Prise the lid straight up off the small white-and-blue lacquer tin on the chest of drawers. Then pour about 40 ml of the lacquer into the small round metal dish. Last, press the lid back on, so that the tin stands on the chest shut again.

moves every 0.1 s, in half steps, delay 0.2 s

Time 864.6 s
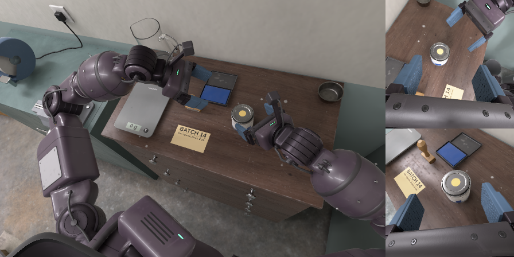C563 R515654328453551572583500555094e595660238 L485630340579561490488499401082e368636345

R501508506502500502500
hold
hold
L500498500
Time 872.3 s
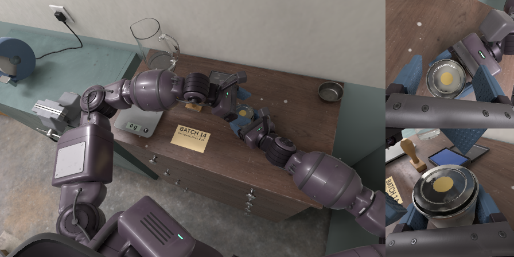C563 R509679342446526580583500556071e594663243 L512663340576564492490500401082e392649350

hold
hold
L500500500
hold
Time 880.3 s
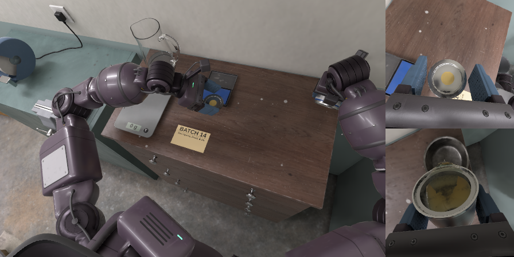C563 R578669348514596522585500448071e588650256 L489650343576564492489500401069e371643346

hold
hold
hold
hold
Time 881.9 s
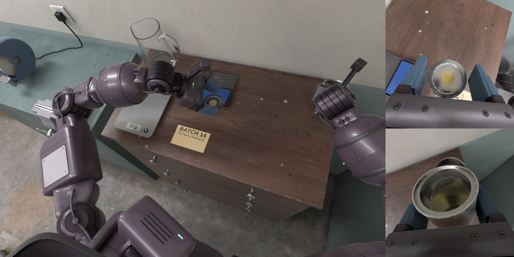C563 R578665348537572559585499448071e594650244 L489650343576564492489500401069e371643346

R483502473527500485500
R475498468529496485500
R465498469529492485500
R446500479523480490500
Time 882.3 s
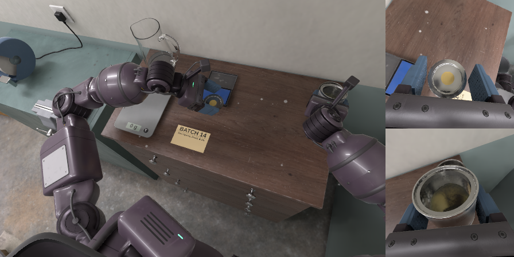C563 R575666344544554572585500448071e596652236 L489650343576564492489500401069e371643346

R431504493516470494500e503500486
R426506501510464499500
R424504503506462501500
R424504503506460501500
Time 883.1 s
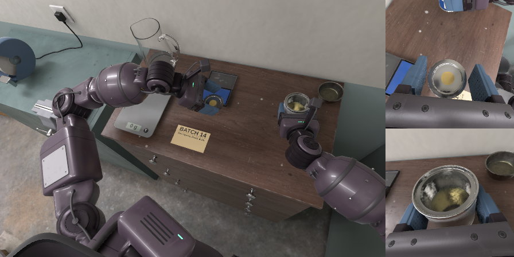C563 R549668341510536593599502488071e597654230 L489650343576564492489500401069e371643346

R424504501508460501500e497508512
R424508501506462501500e496512518
R424506501506462501500
R426504499506462499500
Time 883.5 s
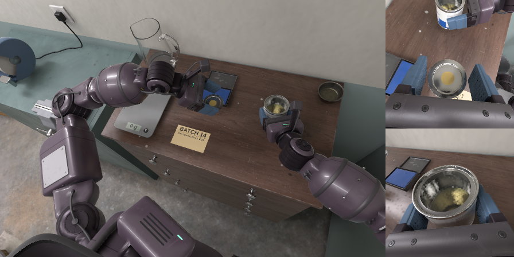C563 R533669342484532594599502516071e597656233 L489650343576564492489500401069e371643346

R426506499506462499500
R426508499506462501500
R428514499506464501500e491502533
R450526499506474499500
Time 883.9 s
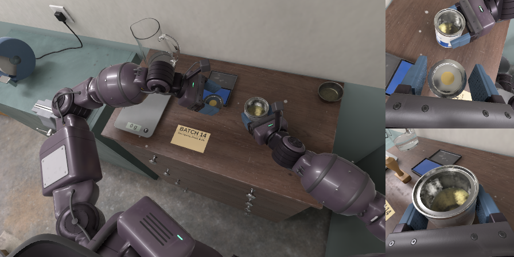C563 R518671342461528587591501541071e595659238 L489650343576564492489500401069e371643346

R472538499502486500500
R492536499500494500500
R498524500
R500510500
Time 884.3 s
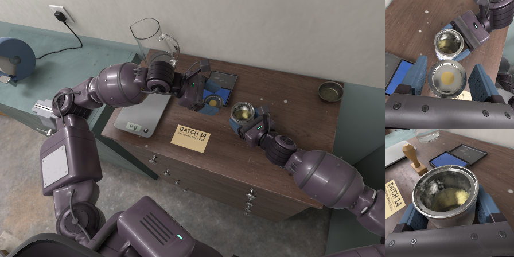C563 R509677342447526581584500555071e594661243 L489650343576564492489500401069e371643346

hold
hold
hold
hold
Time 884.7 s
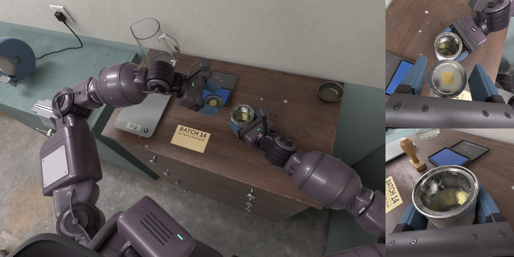C563 R508679342447526580583500555071e593664243 L489650343576564492489500401069e371643346

L518508498
L540518496
L562528492e555506513
L571534491
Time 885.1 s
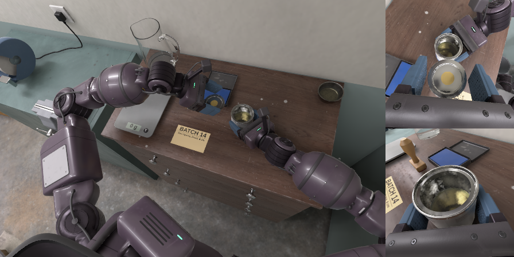C563 R508679342447526580583499555071e593663243 L491651342576564492489500401069e372643347

L575538491
L572542493
L552538495
L528532497
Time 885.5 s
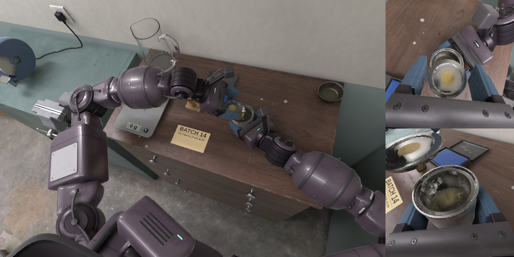C563 R508679342447526580583500555071e593664243 L505658341576564491489500401069e384646349

L512522499
L504520500
L502514500
L498508500
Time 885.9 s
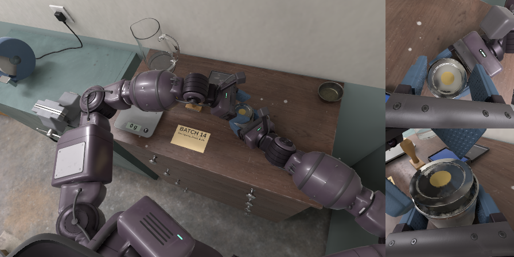C563 R509679342447526580583500555071e593663243 L511664340576564492489500401069e391649350

hold
L500502500
hold
L500502500
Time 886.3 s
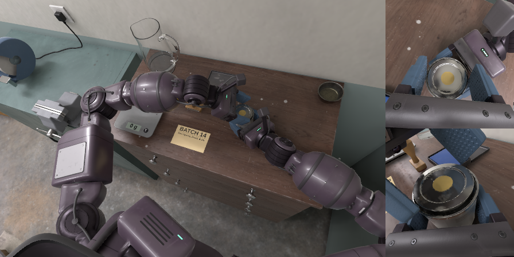C563 R508679342447526580583500555071e593664243 L511665340576564492489500401069e391650350

hold
L500500500500500500510
L500500500500500500507
hold
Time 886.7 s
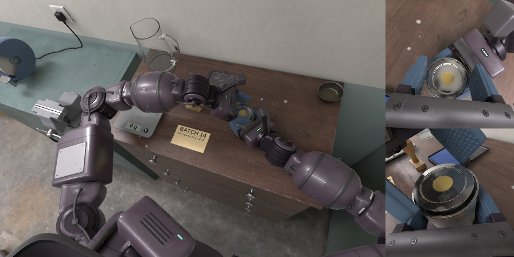C563 R508679342447526580583500555071e593664243 L511665340576564492489500401069e391650350

hold
hold
hold
L500496500
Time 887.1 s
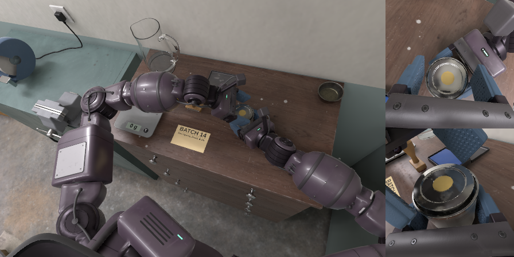C563 R509679342447526580583500555071e593664243 L511665340576564492489500401076e391650350

L500486500
L500482500
hold
hold
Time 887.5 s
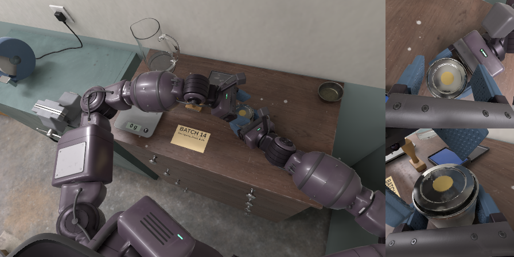C563 R509679342447526580583500555071e593664243 L511664340576564492489500401076e391650350

hold
hold
L500500498500500500467
hold
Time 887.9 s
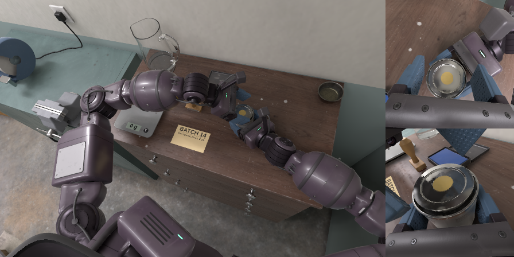C563 R509679342447526580583500555071e593664243 L511663340576564492489500401076e391649350

hold
hold
hold
hold
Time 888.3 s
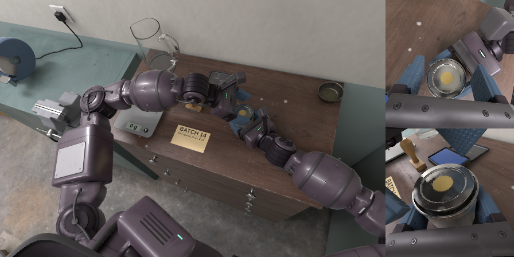C563 R509679342447526580583500555071e593664243 L511663340576564492489500401070e391649350

hold
hold
hold
hold
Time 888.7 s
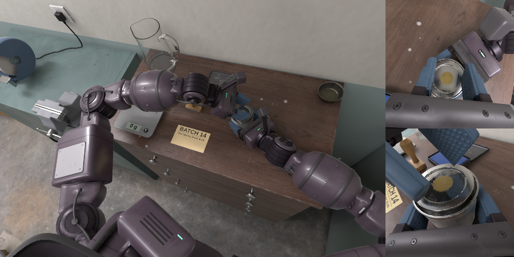C563 R509679342447526580583500555071e593664243 L511663340576564492489500401043e391649350

L500504500
L500510500
L500518500
L500522500
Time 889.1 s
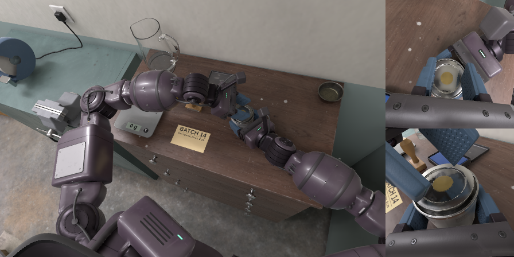C563 R509679342447526580583500555071e593664243 L511664340576564492489500401043e391649350

L498526500
L498532502
L500536502
L502536502
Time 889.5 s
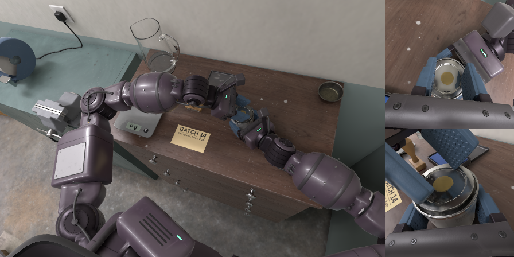C563 R508679342447526581583498555071e593664243 L511665340577563492489500401043e391651350

hold
hold
R500496500498500504523 L502514502501500506539e506490501
L500490502
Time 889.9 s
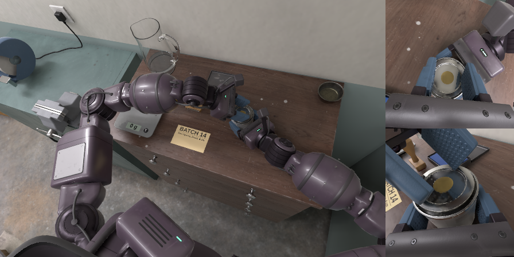C563 R508679342447526581583498555071e593664243 L511665340578562491489500401043e390652350

L494458503
L484426502502498502500
R500496500 L462414502
R502498496 L444426503
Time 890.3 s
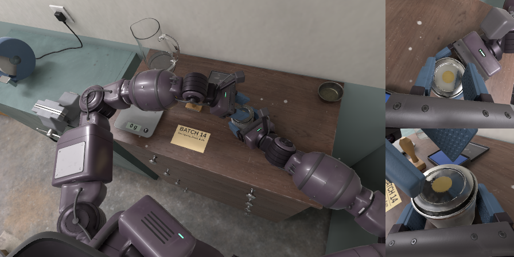C563 R509679342447526581583499555085e594664243 L510661341576564491489500401052e390649350

R511500485498500500500 L435440508
R523490468498500498500 L433446511
R533468449491500495500 L440450506
R537450444485500489500 L450458503
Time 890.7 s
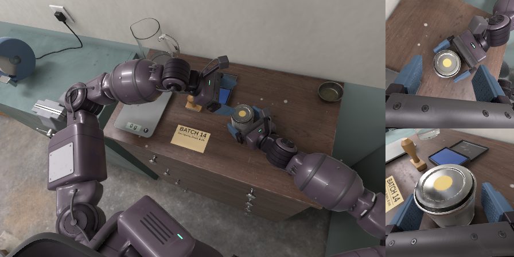C563 R510678340447526580583500555094e594663242 L499646342576564492490500400082e383641348

R530444459478500484500 L466474503
R520450474476500482500 L478486504
R513452485476498484500e493438491 L488492503
R511454485476498484500 L494496503
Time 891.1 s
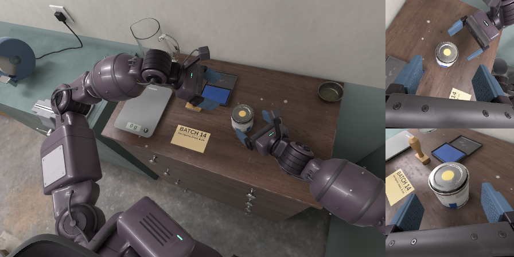C563 R516668331449538577584499555094e597645231 L490638342576564493490501401082e374638346

R509458485479498486500
R505466487485500489500
R503478492489500493500
hold
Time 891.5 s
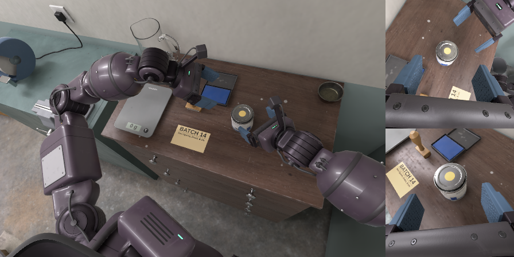C563 R518659328454554570583499556094e596634229 L489637343576564492490500401082e373638346

hold
hold
hold
hold
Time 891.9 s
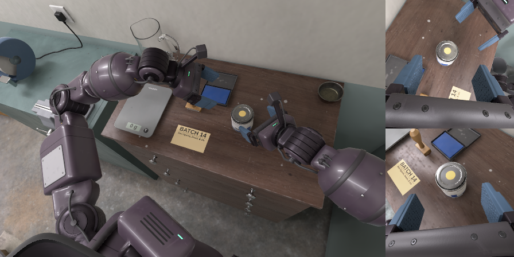C563 R519657327455557568583499555094e595632229 L489637343576564492490500401082e373638346

hold
hold
hold
hold
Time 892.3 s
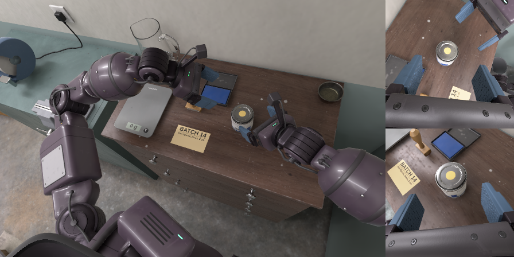C563 R519657327455557568583499555094e595632229 L489637343576564492490500401082e373638346

hold
hold
hold
hold
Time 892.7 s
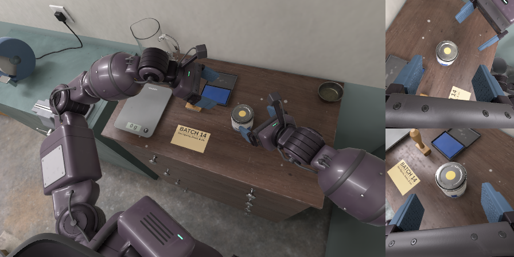C563 R519657327455557568583499555094e595632229 L489637343576564492490500401082e373638346

hold
hold
hold
hold
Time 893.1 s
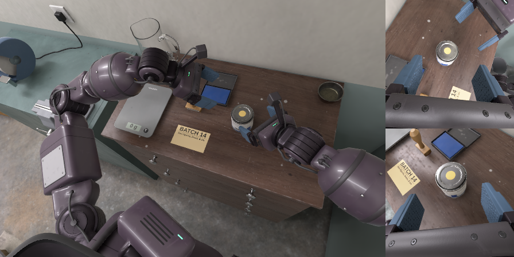C563 R519657327455557568583499555094e595632229 L489637343576564492490500401082e373638346

done
